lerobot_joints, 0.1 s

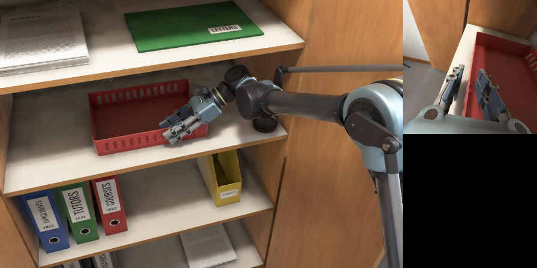R joints -7 31 118 58 83 -87, 998 303 893, 1 85 -52, 100 -1 0, 35. Camera 107 487 1638, 73 -23 -64, -30 -95 0
{"j1.pos": -6.8, "j2.pos": 30.6, "j3.pos": 118.5, "j4.pos": 58.2, "j5.pos": 83.2, "j6.pos": -86.8, "grip.pos": 29}

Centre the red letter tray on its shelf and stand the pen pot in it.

{"j1.pos": -6.7, "j2.pos": 30.2, "j3.pos": 117.9, "j4.pos": 61.4, "j5.pos": 83.2, "j6.pos": -87.1, "grip.pos": 41}
